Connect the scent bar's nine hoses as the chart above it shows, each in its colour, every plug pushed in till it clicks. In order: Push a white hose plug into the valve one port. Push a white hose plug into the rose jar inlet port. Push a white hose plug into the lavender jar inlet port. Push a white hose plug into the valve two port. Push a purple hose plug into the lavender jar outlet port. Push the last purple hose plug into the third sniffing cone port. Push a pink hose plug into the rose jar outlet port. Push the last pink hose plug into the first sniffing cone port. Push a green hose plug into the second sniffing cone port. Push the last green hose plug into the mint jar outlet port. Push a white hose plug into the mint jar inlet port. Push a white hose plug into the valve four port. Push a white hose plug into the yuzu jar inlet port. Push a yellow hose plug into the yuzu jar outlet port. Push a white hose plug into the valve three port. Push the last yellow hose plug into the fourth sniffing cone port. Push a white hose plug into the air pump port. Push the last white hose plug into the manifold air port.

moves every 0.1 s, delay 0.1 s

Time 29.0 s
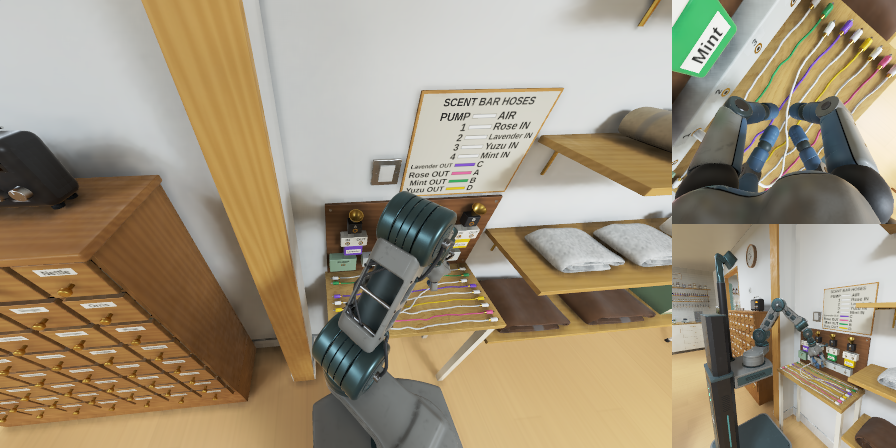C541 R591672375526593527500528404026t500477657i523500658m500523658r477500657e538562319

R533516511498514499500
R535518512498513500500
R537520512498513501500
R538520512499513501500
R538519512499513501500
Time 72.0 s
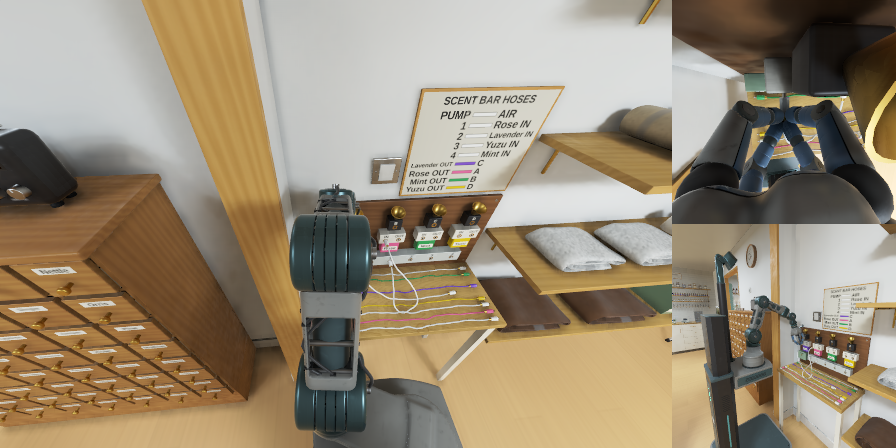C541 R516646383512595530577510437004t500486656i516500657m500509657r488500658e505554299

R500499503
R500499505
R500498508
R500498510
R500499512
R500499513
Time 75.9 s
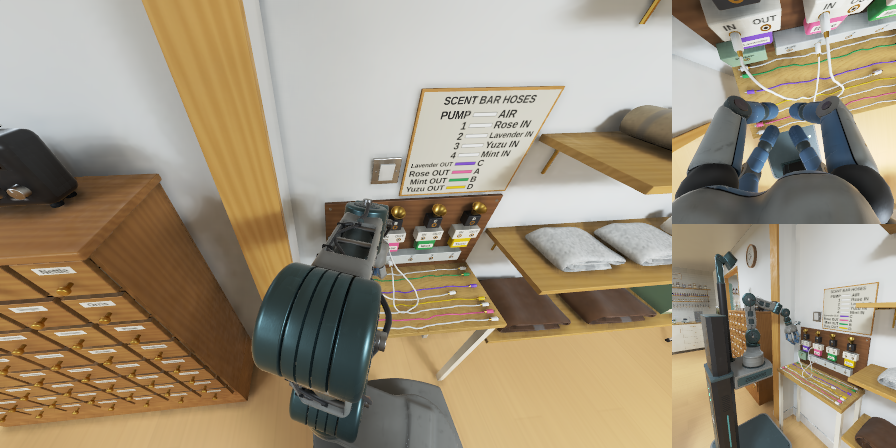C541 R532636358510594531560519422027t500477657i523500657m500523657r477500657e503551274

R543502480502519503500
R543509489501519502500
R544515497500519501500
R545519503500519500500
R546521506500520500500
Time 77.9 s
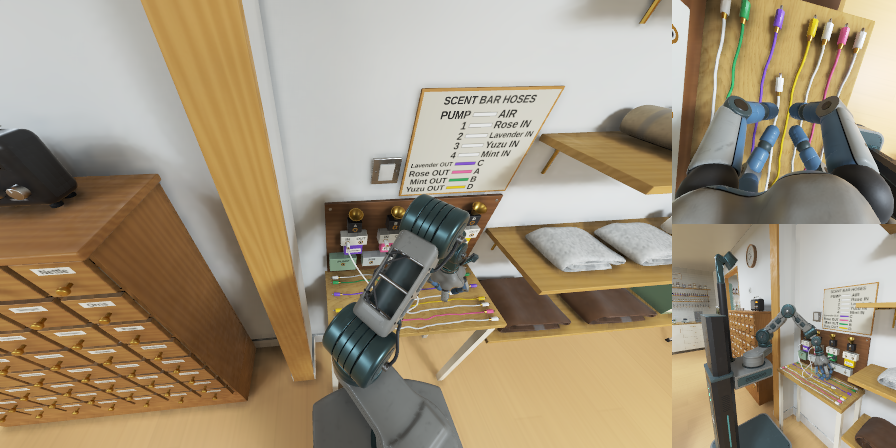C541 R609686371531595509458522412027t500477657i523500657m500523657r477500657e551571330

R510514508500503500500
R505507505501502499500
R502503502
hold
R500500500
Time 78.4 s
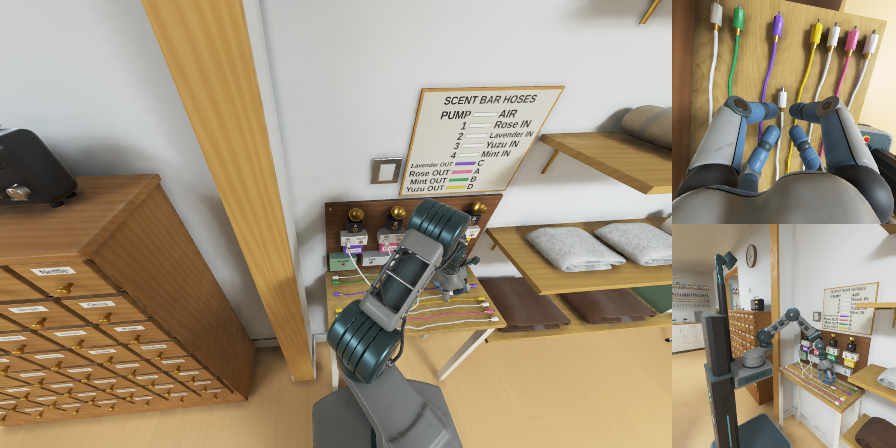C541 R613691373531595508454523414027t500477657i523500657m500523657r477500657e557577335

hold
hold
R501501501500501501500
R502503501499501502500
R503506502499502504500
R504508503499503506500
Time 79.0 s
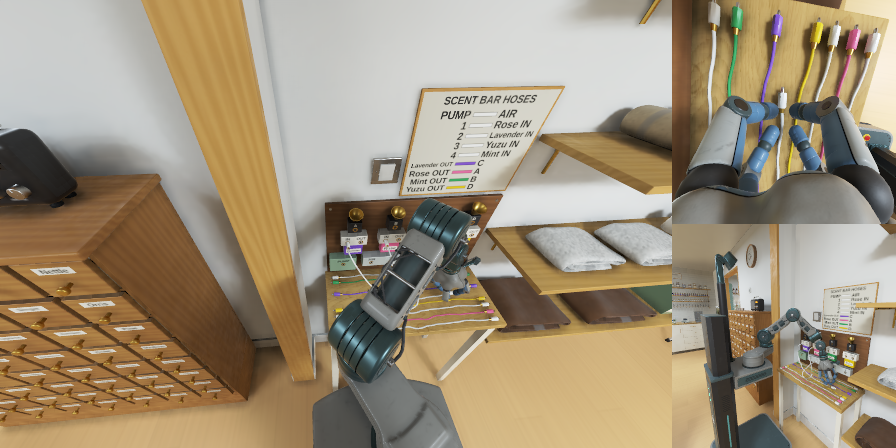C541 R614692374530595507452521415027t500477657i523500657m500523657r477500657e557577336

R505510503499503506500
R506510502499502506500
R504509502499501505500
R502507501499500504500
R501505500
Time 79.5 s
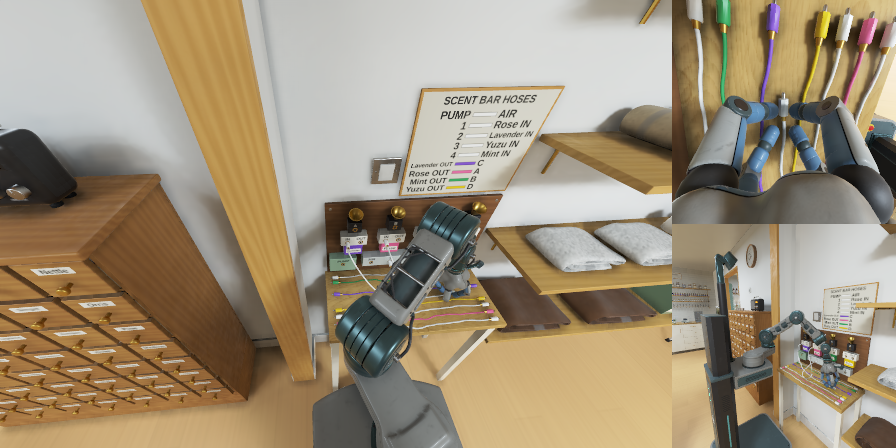C541 R616697375520598504447514416027t500477657i523500657m500523657r477500657e564581339

R501503500500500501500
hold
Rr499500501
Rm500500501
hold
Rm500501501
Rt500505500i495500500m500496500r504500500
hold
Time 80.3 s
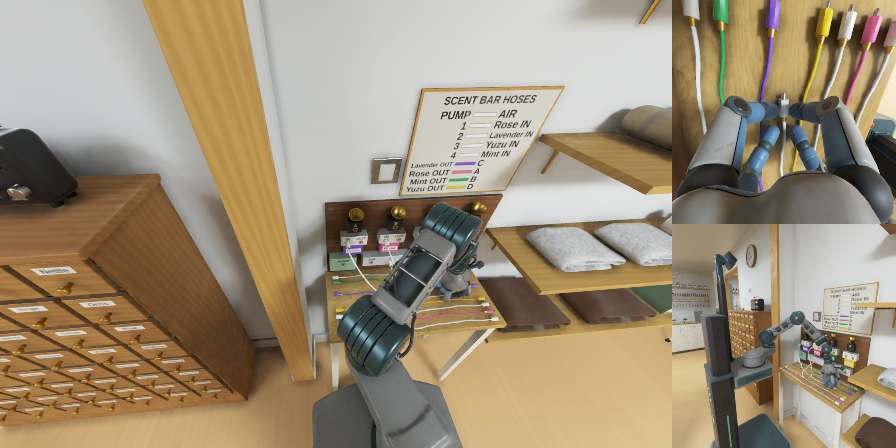C541 R616697375518598504447513416026t500477657i523500657m500522657r478500657e566582339

Rt500505500i495500500m500496500r504500500
Rt500505500i495500500m500496501r504500501
Rt500505500i495500500
Rt500499500i500500499m500496501r504500501
Ri501500499m500495500r505500500
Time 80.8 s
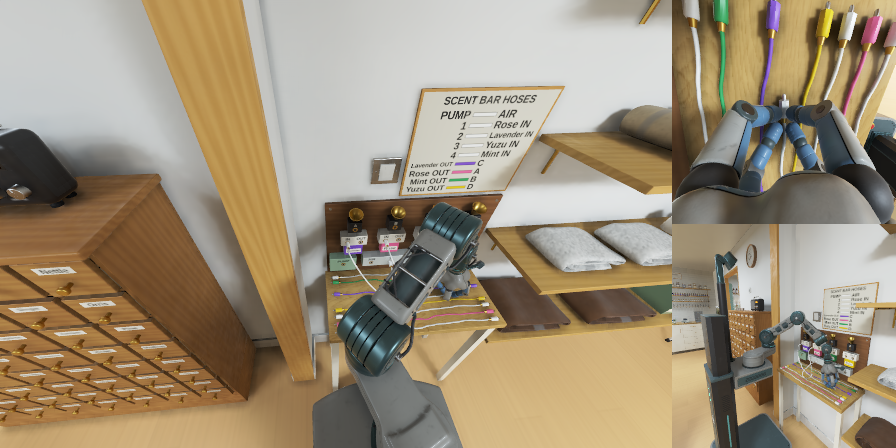C541 R616697375518598504447513416013t500484658i517500658m500516658r484500657e566582339

Rm500495500r505500500
Rm500494500r506500500
R500503500m500494499r506500499
Rm500495499r507500499
Rm500498499r508500499
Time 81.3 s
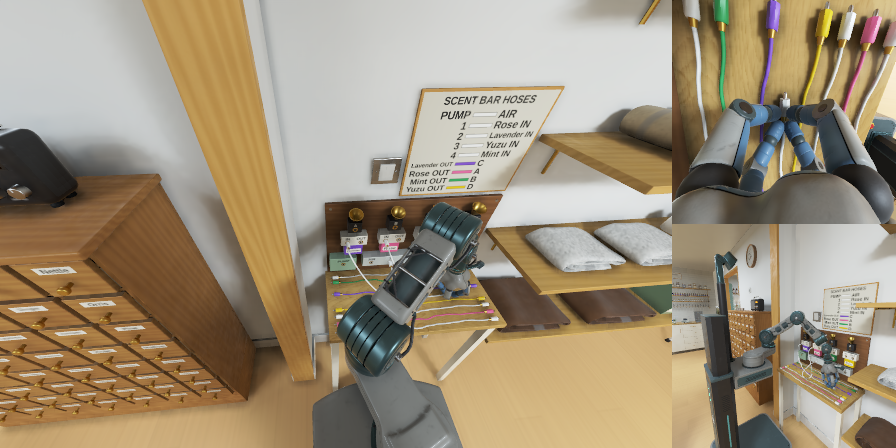C541 R616697375518598504447513416012t500481658i518500657m500513659r488500659e566582339

Rt500506497i493500497m500489494r511500494
Rt500515492i479500489m500475485r524500484
Rt500522487i469500479m500463473r536500472
Rt500521487i468500478m500461471r538500470
Rm500462471
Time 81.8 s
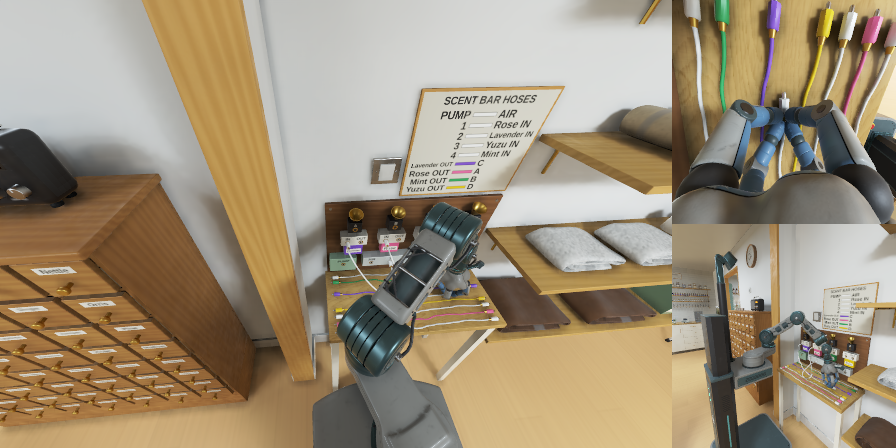C541 R616697375518598504447513416007t500485656i515500656m500512658r490500659e566582339

R499502499
R499500499500500499500
R498497499500500498500
R497492498501499496500
R496487498502498493500
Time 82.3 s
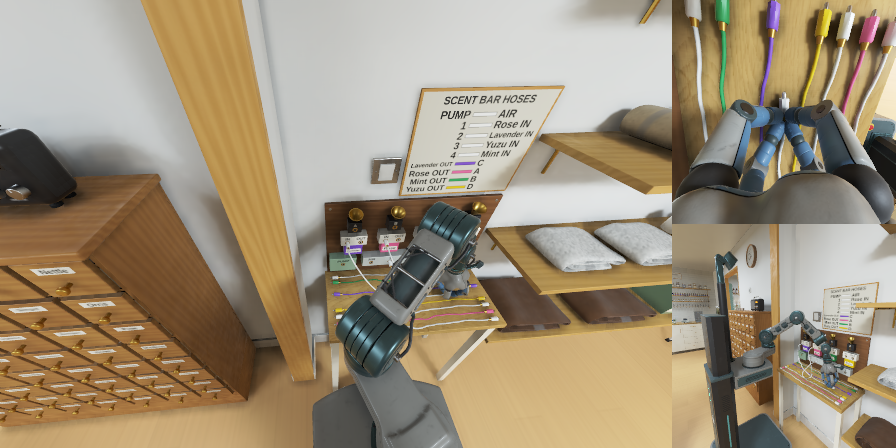C542 R616696375521598504448515416007t500485656i515500656m500511658r490500659e565582339

R495486497502497492500
R496487498501496492500
R498489498501497493500
R498493498501498495500
R498496499
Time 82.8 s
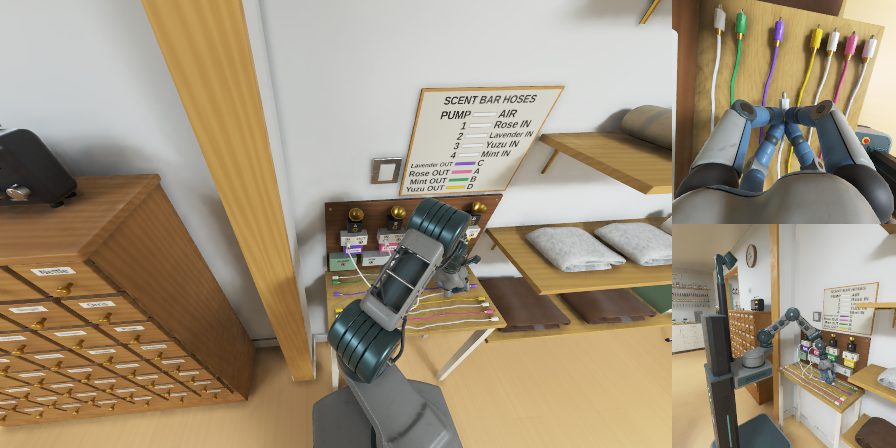C541 R614690374533594509455524414007t500485656i515500656m500512658r490500659e557576335

R500499499500499499500
R500500500
hold
hold
hold
R497499499500498500500t500524484i464500472m500458465r541500465
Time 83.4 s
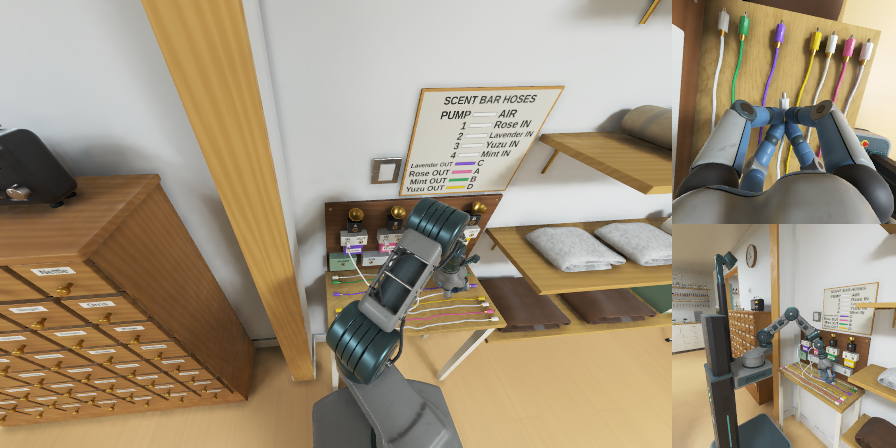C541 R614689374534593510456525414007t500485656i515500656m500512658r490500659e555576335

R494497499500496500500t500526482i461500468m500455461r544500461
R489494497501492499500t500527481i460500467m500455460r544500459
R485492496501488498500
R480490494501485498500r544500459
R478489494500483499500
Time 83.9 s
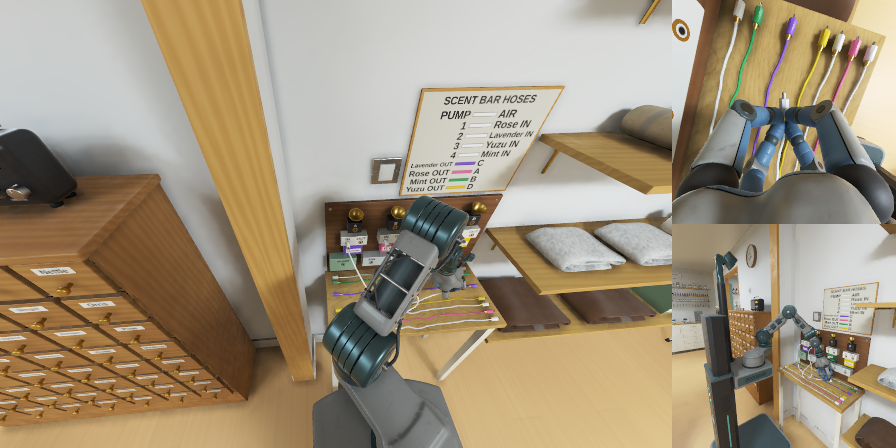C541 R608687372534593515470526409007t500485656i515500656m500511658r490500658e552572331

R477488494501481499500
R478488495501480498500e485487480
R478488495501481498500e485491479
R479489496501481499500e488492481
R483492497500481499500e493492486
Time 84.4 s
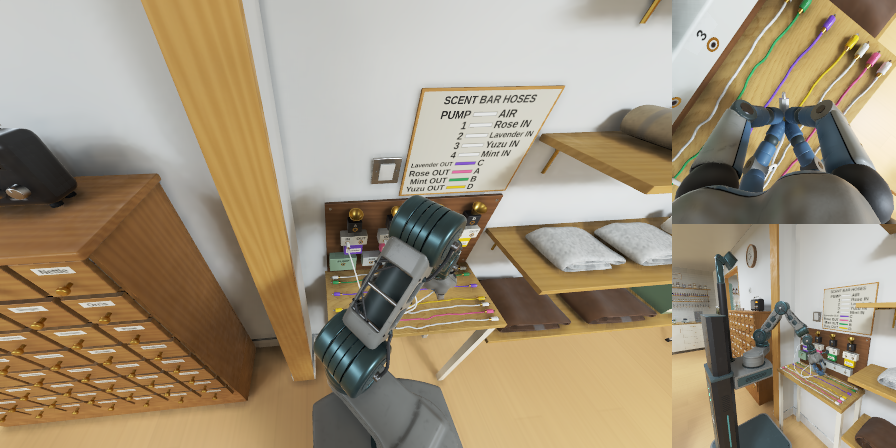C541 R597680370530591528503529404007t500485655i515500656m500511658r491500658e544566321

R486495499499481498500
R488497502499482498500
R489499503499482498500
R490500503498481497500
R491500504498481497500
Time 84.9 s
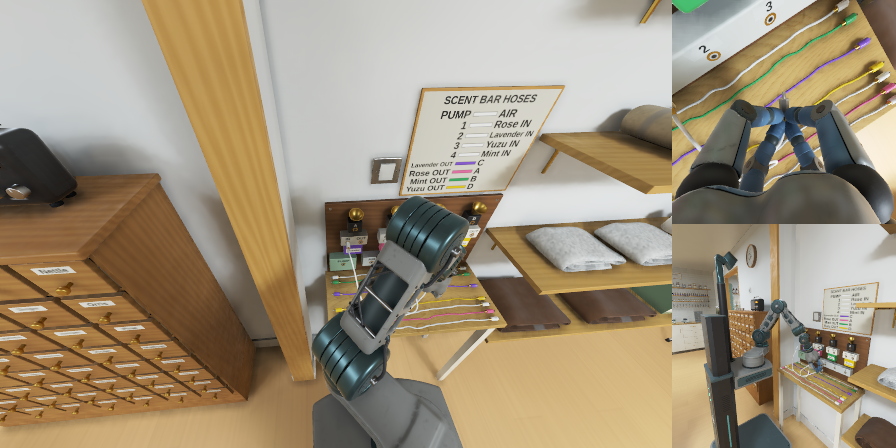C541 R589678370523591536537526411007t500486655i515500656m500512658r491500658e542563316

R491500505499481497500
R492500505499482497500
R492500506500482497500
R492500507500482497500
R493501510500485497500
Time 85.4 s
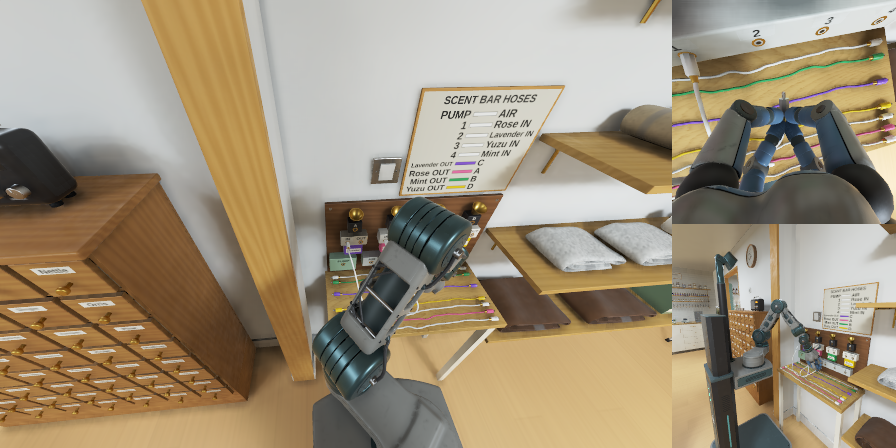C541 R584678373515590541567521428007t500486655i515500656m500512658r491500658e542563315

R494500513500488498500
R495500516500492499500
R496500516500496500500
R498500513
R499500508
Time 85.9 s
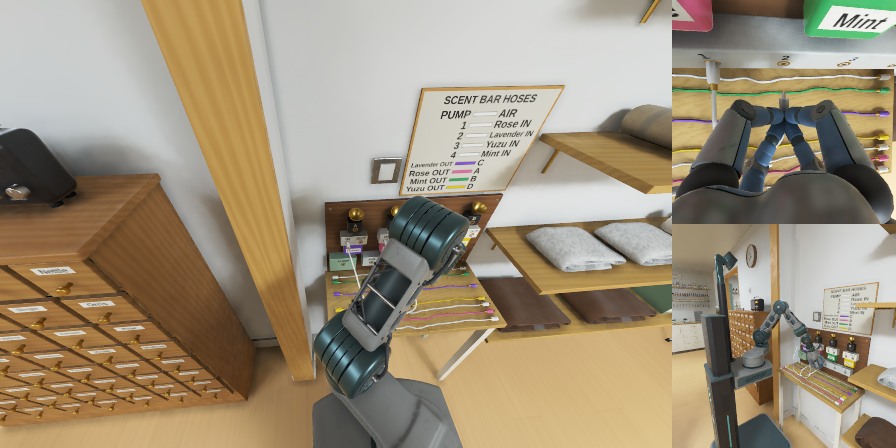C542 R581678381511590543578519440007t500486655i515500656m500512659r491500658e543564318

hold
hold
hold
R500499502498500499500
R500498504496501499500
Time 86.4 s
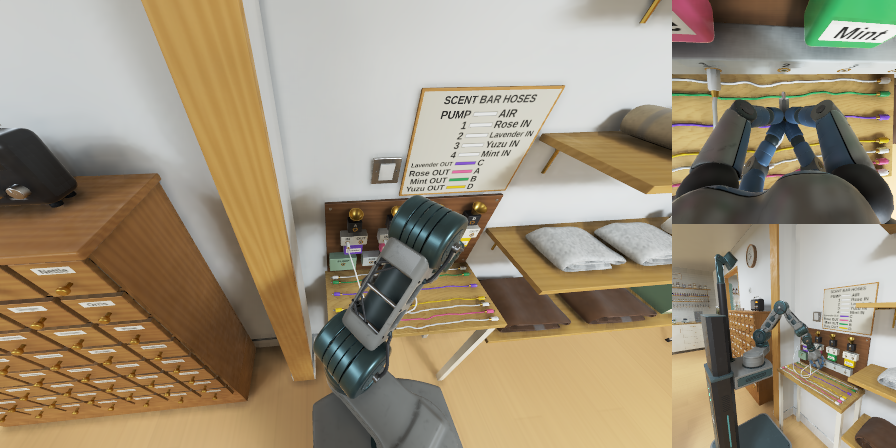C541 R581678382511590542578519440007t500486655i515500656m500512659r491500658e543565320

R499497508493501499500
R499495511491502499500
R499495512491502499500
R499496512492501499500
R500497510
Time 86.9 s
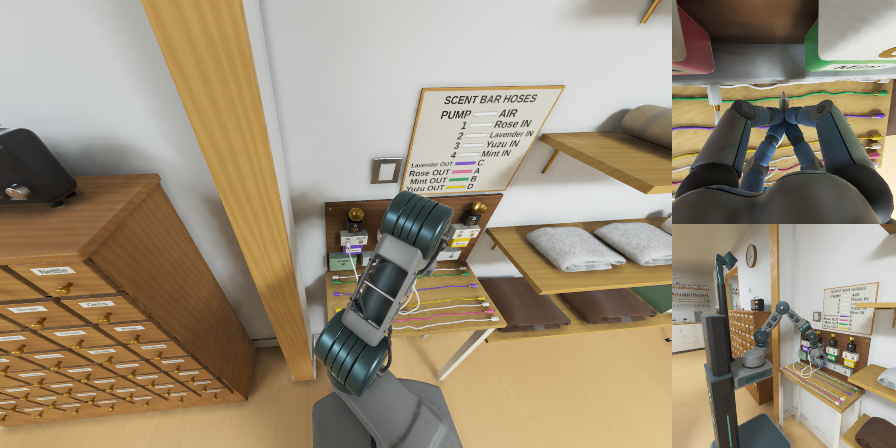C541 R581676386513595530576509436007t500486655i515500656m500512659r491500658e541565324

R499499508
R499500505501501500500
R500499504502501500500
R500499503503500500500
R500499503503500500500
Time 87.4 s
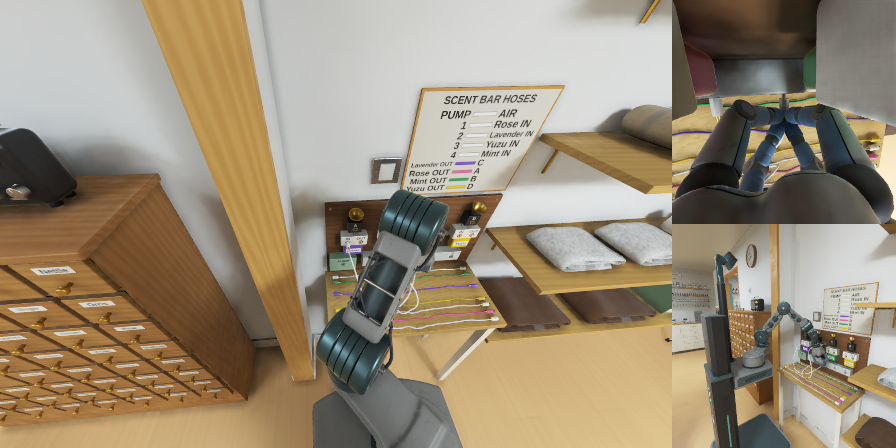C541 R581676389514595528576508435007t500486655i515500656m500512659r491500658e540566327

hold
hold
R500498501500499500500
R501498499498499500500
R500498500
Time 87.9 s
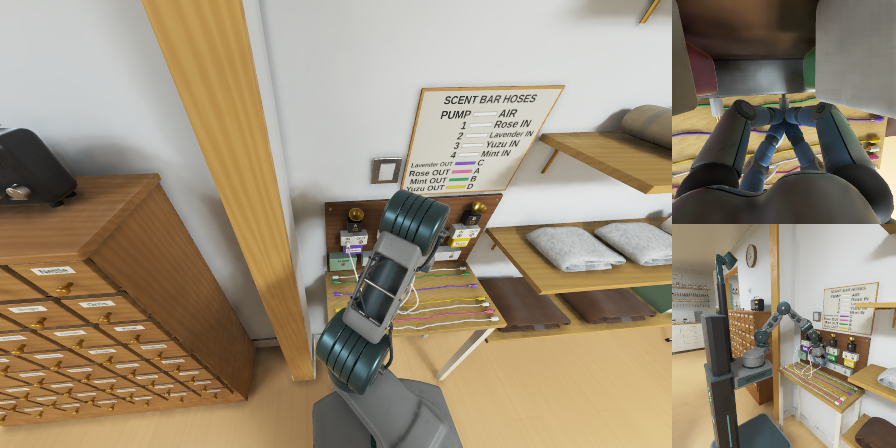C541 R581676389513595529576509436007t500486655i515500656m500512659r491500658e540566327

R500499502499500499500
R500499503502500499500
R500498503504500500500
hold
R500498503502500500500
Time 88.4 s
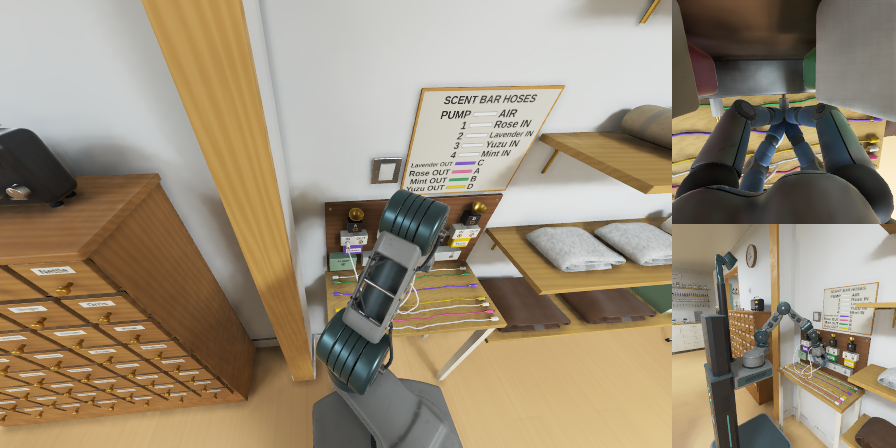C541 R581676390514595529576509436007t500486655i515500656m500512659r491500658e540566327

hold
hold
R499497505
R499497507
R499497510
R498498512
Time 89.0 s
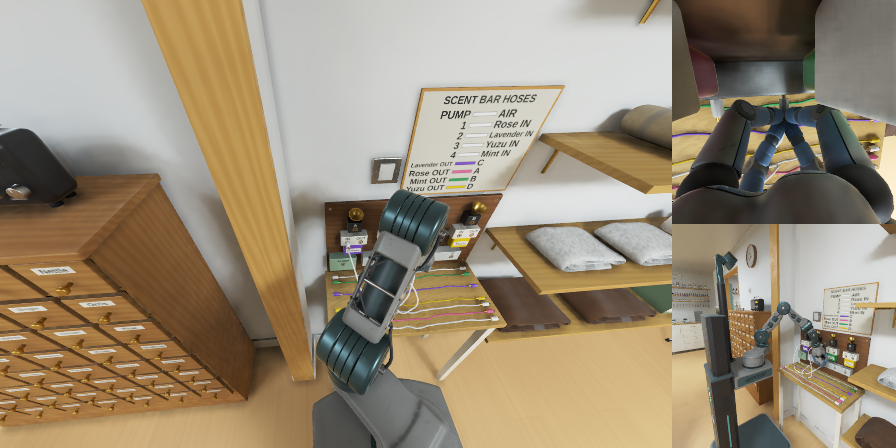C541 R580675390514595529576509435007t500486655i515500656m500512659r491500658e540566327

R498498513
R498498514
R498498511
hold
hold
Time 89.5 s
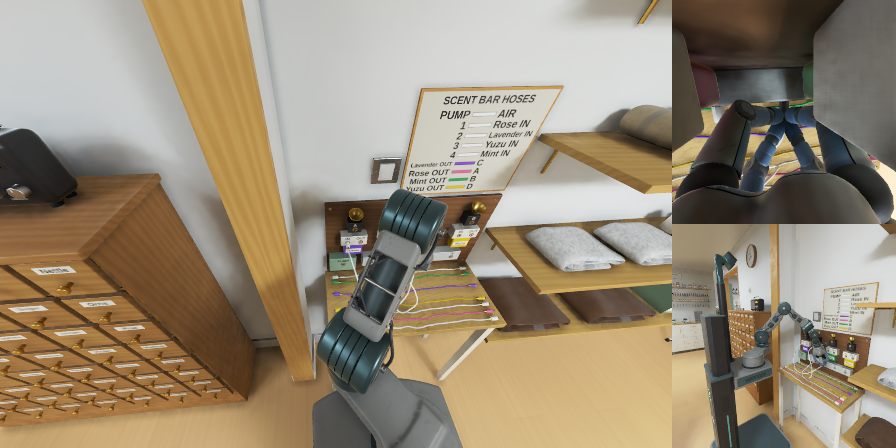C541 R580675392514595528575509435007t500486655i515500656m500512659r491500658e540567329

R499498508
R499498506
R500497504
R500497502
R500496502
R500496503
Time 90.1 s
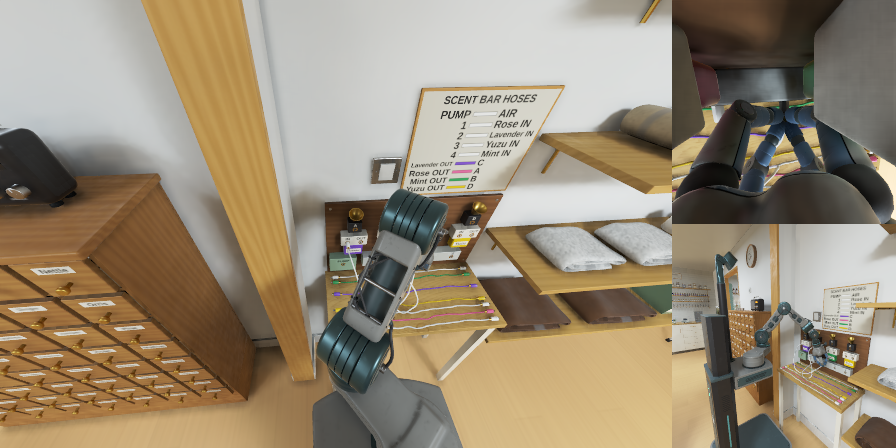C541 R580675391514595529576509435007t500486655i515500657m500512659r491500658e540566328

R499497506
R498497509
R498497511
R498497513
R498497513
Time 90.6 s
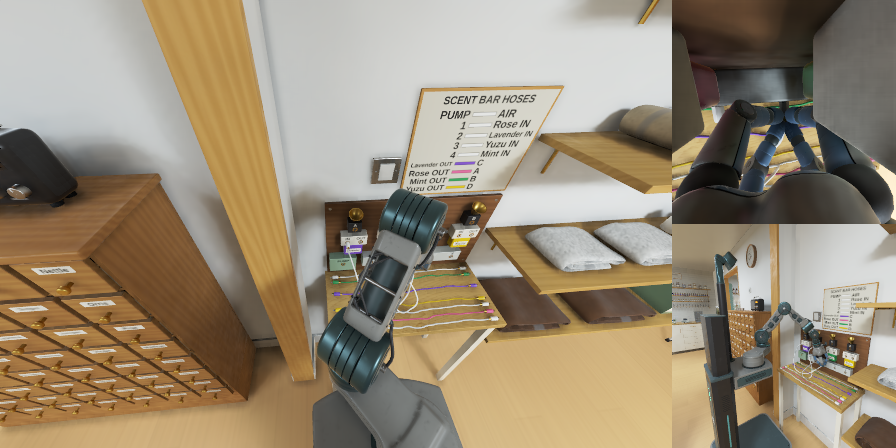C541 R580675392514595528575508435007t500486655i515500657m500512658r491500658e540566329

R498497513
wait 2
R499498509
R500498505
R501499501
R501500497
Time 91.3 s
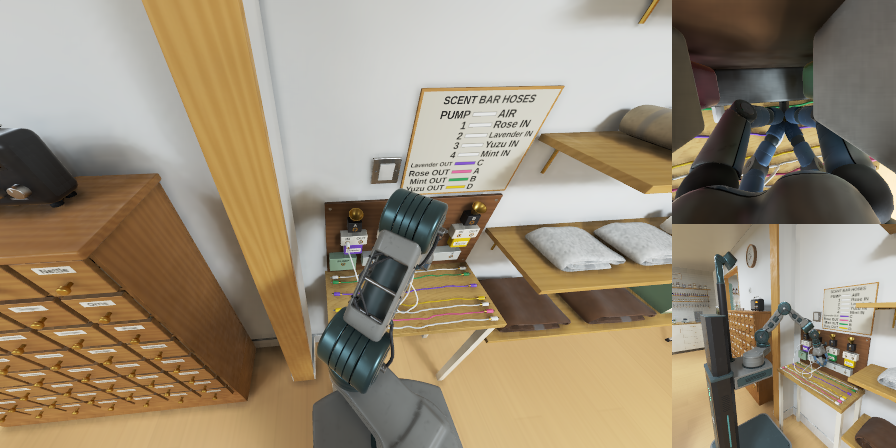C541 R580675392514595529576509435007t500486655i515500657m500512658r491500658e540566328

hold
hold
R500499498
R501499498
hold
R500499498t500524484i463500470m500458464r540500465
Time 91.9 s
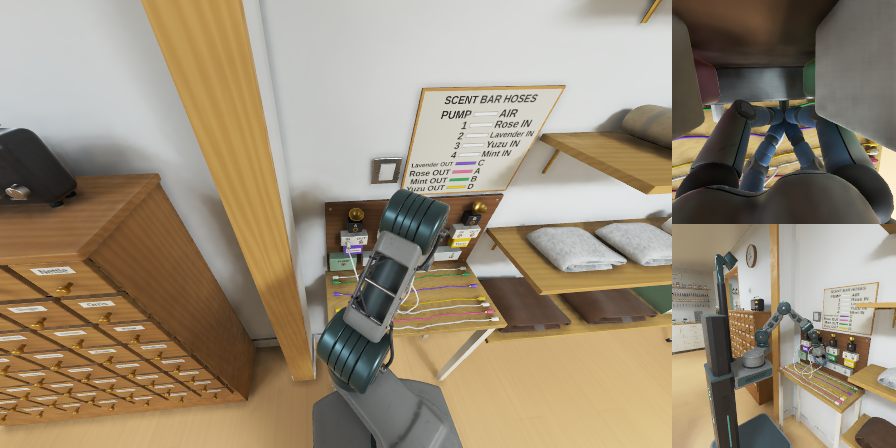C542 R581676391514594530576510436007t500486655i515500657m500512658r491500658e540566327

Rt500512493i478500486m500476483r521500483
Rt500497500i499500498m500501496r496500496
Rt500491502i508500501m500511499r487500499
Rt500491503i509500502m500511500r486500500
Rt500493502i509500502m500511501r487500501
R500500499t500498501i503500501m500504501r495500501
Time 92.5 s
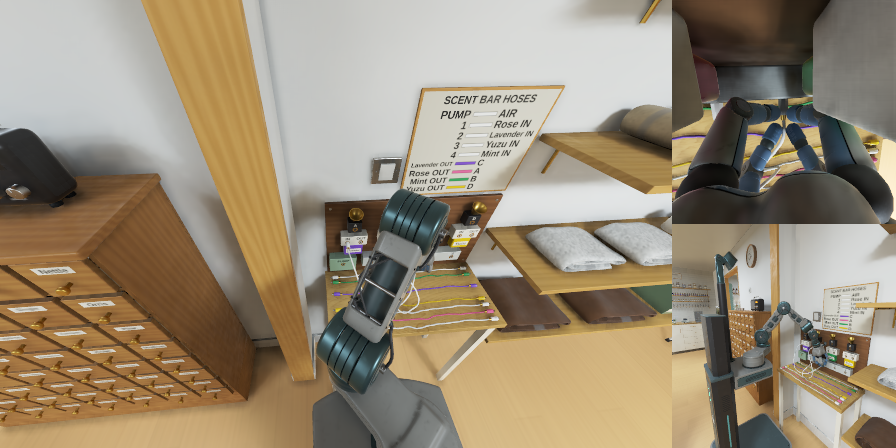C541 R581675391514594531576510436022t500478657i520500657m500520657r481500657e540566327

Rr500500501
R500499499t500501500m500499500
R500498498
R500496495m500499500r501500500
R500493490
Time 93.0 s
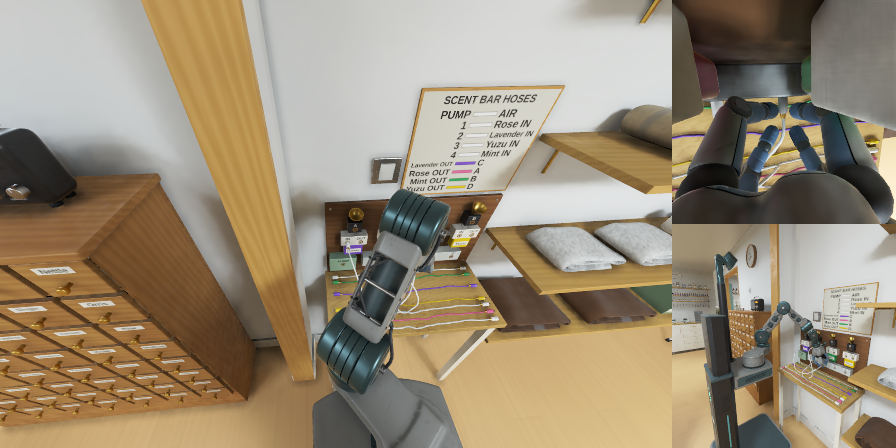C541 R581675390514594531576510436028t500477658i523500658m500524658r476500658e540565326

R500490483500500501500
R501488476
R503488473500503502500
R506490474501506503500
R510493479501510503500
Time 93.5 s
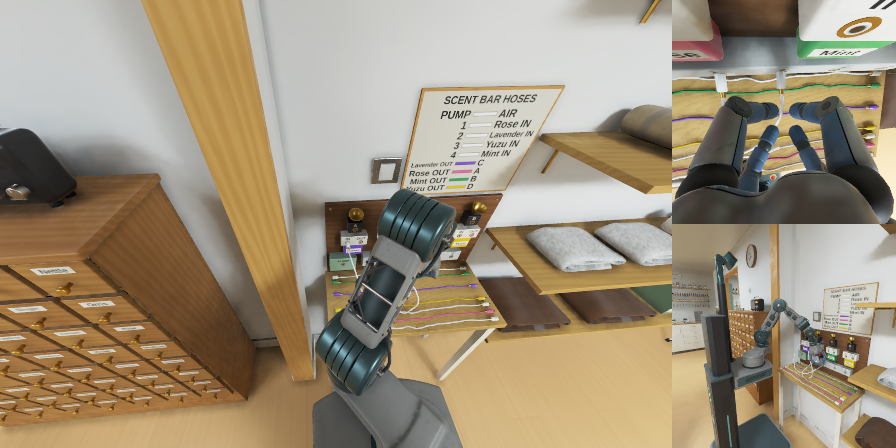C541 R581670381513594531575511435027t500477658i523500658m500523658r477500658e538561319

R513496486501514503500
R515499491502517503500
R516500494502519502500e503503498
R517500495502519502500e502503499
R516499496503519502500
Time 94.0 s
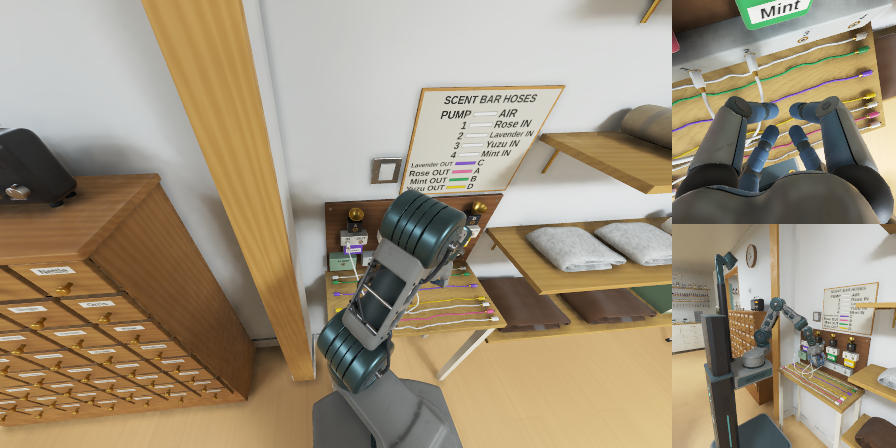C541 R588668373516594530555517418027t500477658i523500658m500523658r477500658e539559315

R517499497503519502500
R518500497503519502500
R518500498503519501500
R519501499503519500500
R520504501503519500500
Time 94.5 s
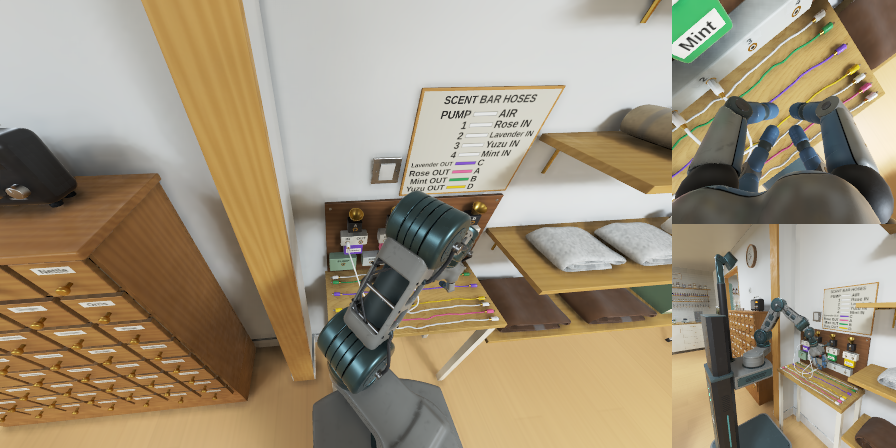C541 R597668371523593528522523405027t500477658i523500658m500523658r477500658e541560316

R524509504502519501500
R529514507501518501500
R532519510499518501500
R533522511499519501500
R534523513499519501500
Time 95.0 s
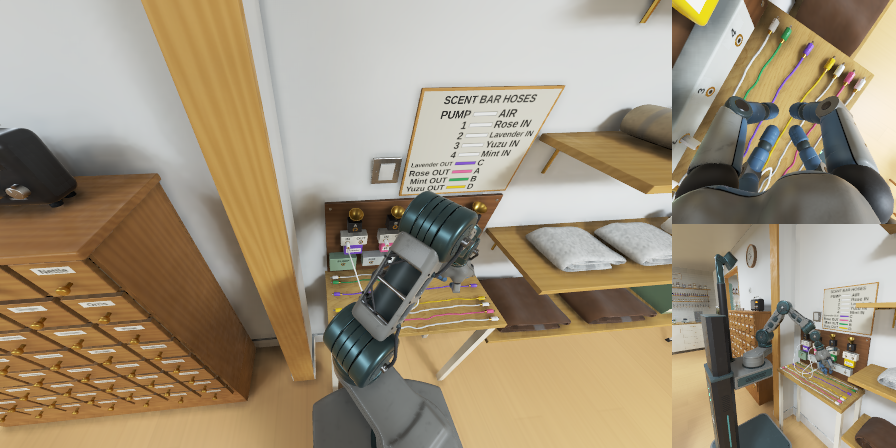C541 R611673374530593521488526404027t500477658i523500658m500523658r477500658e550566324

R535523513499518501500
R536522513500518501500
R535521512500518501500
R531519511500516501500e524530520
R524515509500512501500
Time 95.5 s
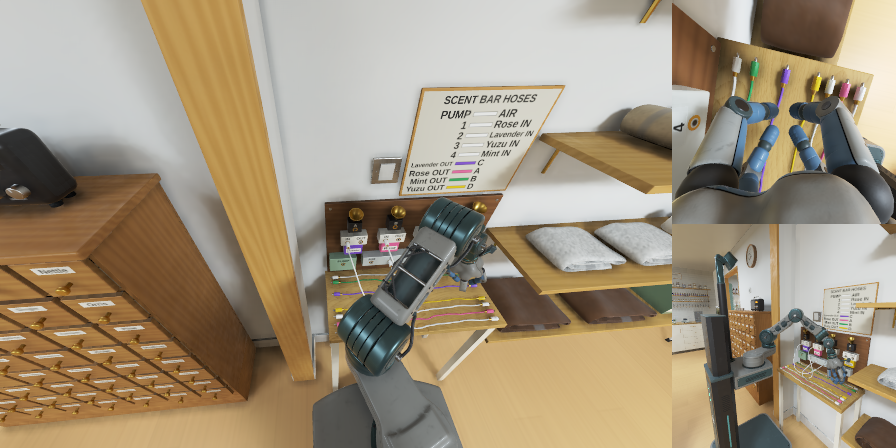C541 R630685380532594509456523413027t500477658i523500658m500523658r477500658e566579338

R515509505500507500500
R509505503500504500500
hold
hold
hold
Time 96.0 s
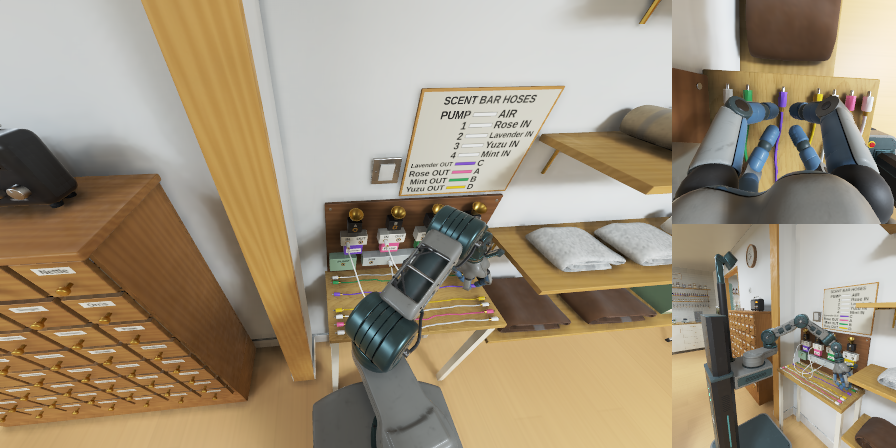C542 R638691383532595504444522420027t500477658i523500658m500523658r477500658e572587343

R500500500
hold
R501501500
R501502501500501500500
R502505501500502501500
R504508502500503502500
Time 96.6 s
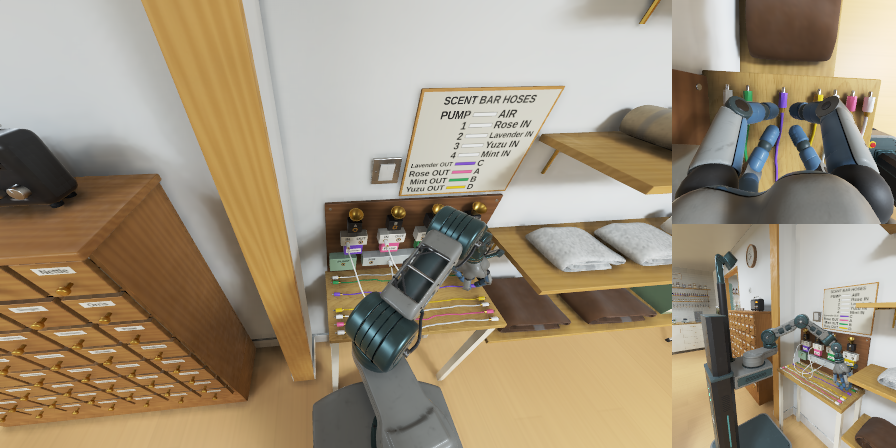C541 R638691383532595504444522420027t500477658i523500658m500523658r477500658e572588343

R505511501500504503500
R505512501500504503500
R504511501500502503500
R503508501500501504500
R502506500
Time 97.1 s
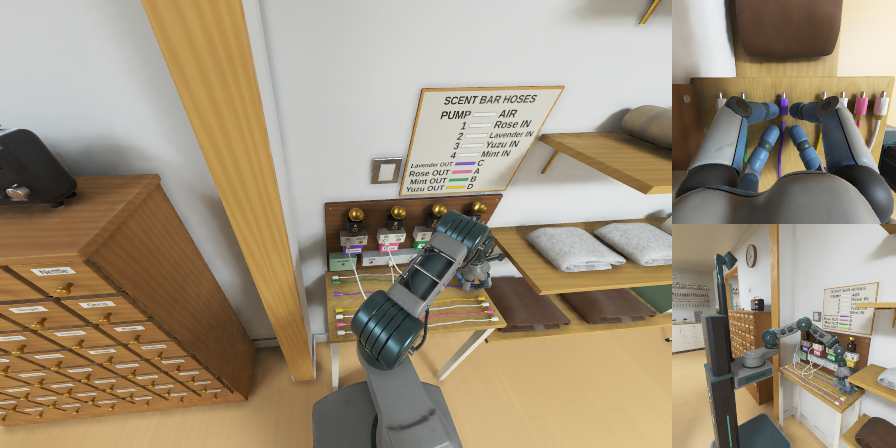C541 R640697384527596502438519424027t500477658i523500658m500523658r477500658e577592345

R501505500500500502500
hold
hold
Rt500506500i494500500m500496501r504500501
hold
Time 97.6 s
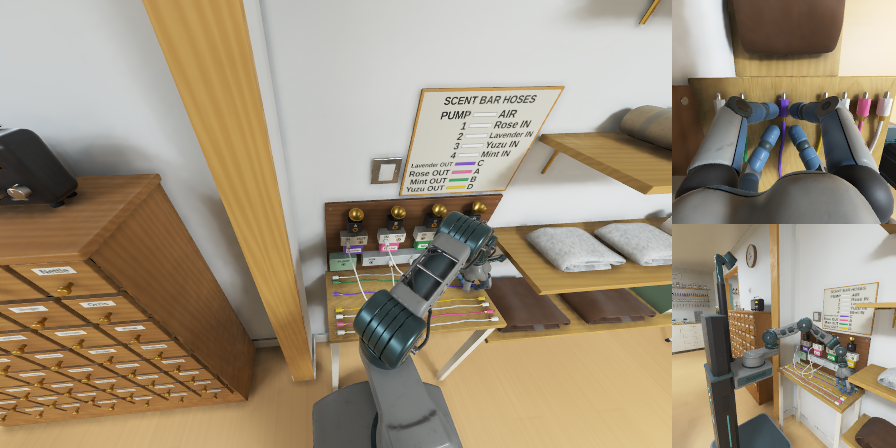C541 R641697384524597502438517424025t500477658i523500658m500522657r478500657e579593346

Rt500506500i494500500m500496501r504500501
R501504500t500506499i494500499m500496500r504500500
Rt500506499i494500499m500495500r505500500
Rt500501499i499500499m500496500r504500500
Rt500499500m500496501r504500501
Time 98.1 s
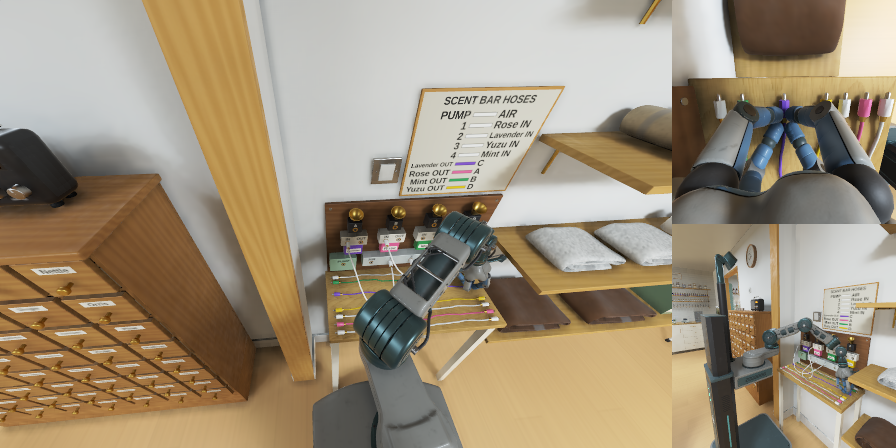C541 R641697384524597502438517424009t500486658i516500658m500514657r486500657e579593346

Rm500495500r504500500
Rm500495500r505500500
Ri501500500m500494499r506500499
Rm500498499r507500499
Rr508500499
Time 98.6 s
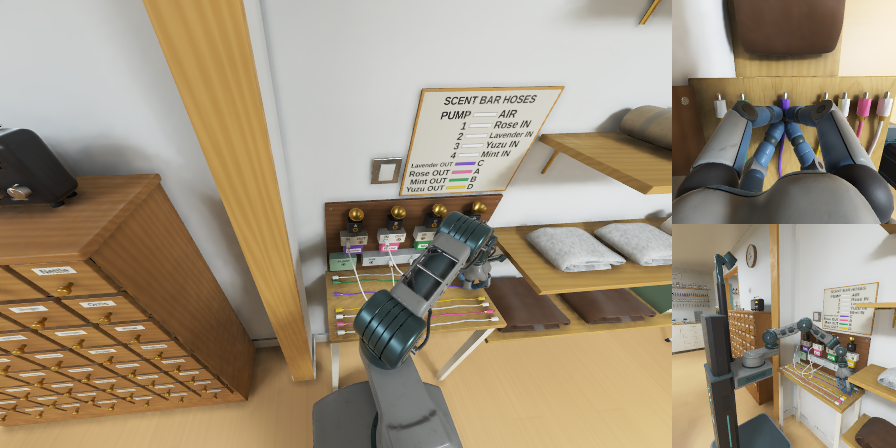C541 R641697384524597502438517424009t500484658i516500657m500512659r488500659e579593346

Rt500505498i493500497m500489495r510500495
Rt500507497i491500496m500487494r511500493
Rt500505498i492500497m500488495r510500494
Rt500505498i492500497m500488494r511500494
Rt500506497i491500496m500487493r512500493
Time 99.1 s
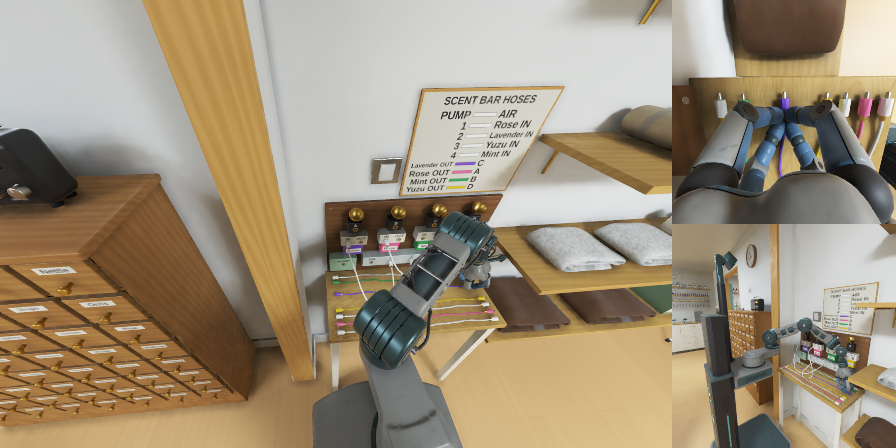C541 R641697384524597502438517424007t500486657i515500657m500512659r490500659e579593346

R500503499t500507496i490500495m500485492r514500492
R500502499500500499500t500508496i489500494m500484492r515500491
R499499499500500498500t500509496i487500494m500483491r516500491
R498495498500499497500t500510495i486500493m500482490r517500490
R497490498501498495500i485500492m500481489r518500489
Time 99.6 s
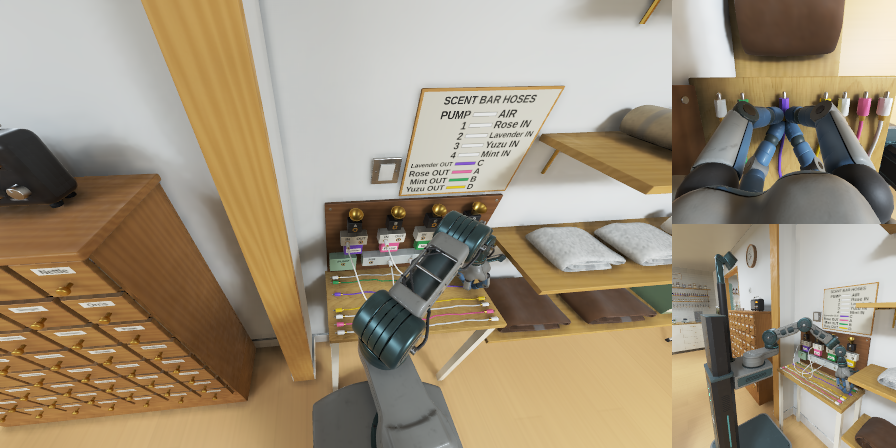C542 R640697384526597502438518424007t500486657i515500657m500512659r490500659e578593345

R496487498501497493500t500511494i484500491m500479488r520500488
R495486498501497492500t500512493i483500490m500478487r521500487
R496488498501497492500t500513493i482500489m500477486r522500486
R497491499500497493500i480500489m500476486r523500486
R498494499500498496500t500514493i479500488m500475485r524500485
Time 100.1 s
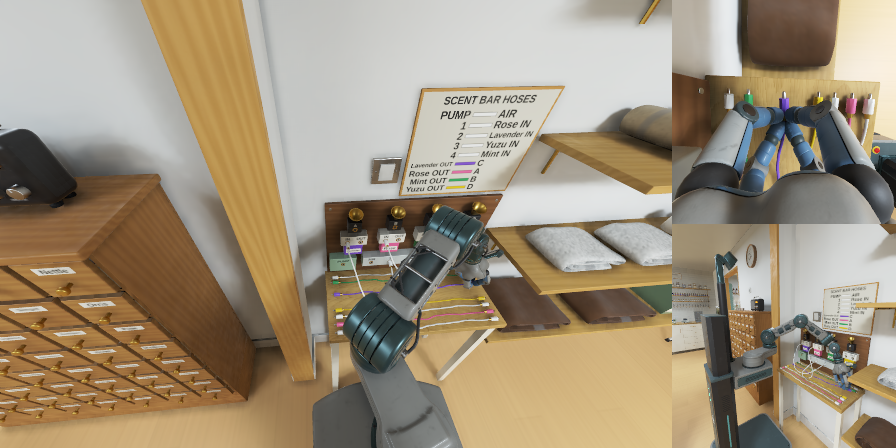C541 R639691383538592506445527421006t500486657i515500657m500512658r490500658e571587343

R499497500500499498500t500515492i478500487m500474484r525500484
Rt500516491i477500486m500473483r526500483
Ri476500485m500472482r527500482
Rt500517490i475500484m500471481r528500481
hold
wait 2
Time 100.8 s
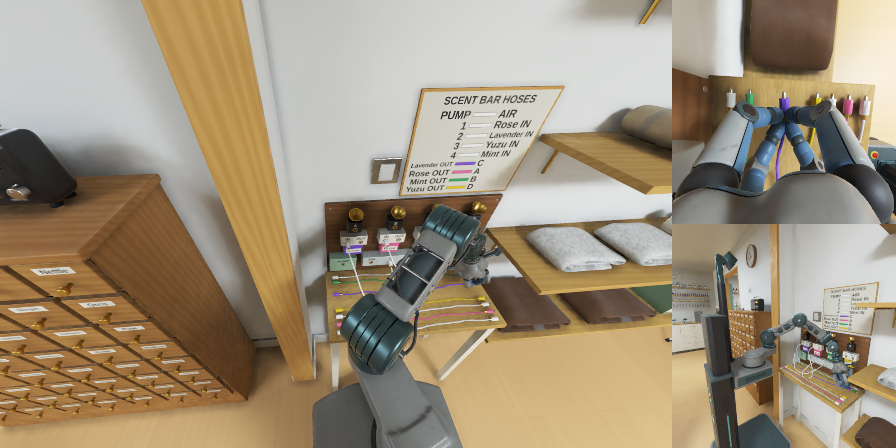C541 R638689383540591506447529420006t500486657i515500657m500511658r491500658e568586343

hold
R499495500500500498500t500519488i472500481m500467477r531500477
R499488500501499496500t500521487i469500479m500465475r534500475
R498476499501498492500i468500478m500464474r534500474
R498465499502498488500
R497455500503497485500t500523485i466500475m500463471r536500471
R497448499503497483500t500522487i468500478m500464474r534500474
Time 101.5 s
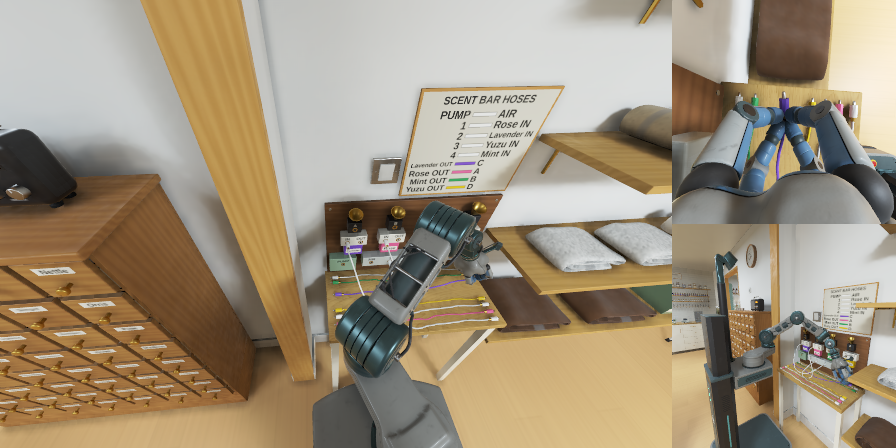C541 R638680383550586509452536420006t500486657i515500657m500511658r491500658e562581340

R498446499503497482500
R498446500503497482500t500525484i464500473m500461469r538500469
R499447500503497482500t500526483i463500472m500459467r539500467
R500446499504497481500t500527482i462500470m500458466r540500466
R501446500504497482500t500527481i461500469m500458464r541500464
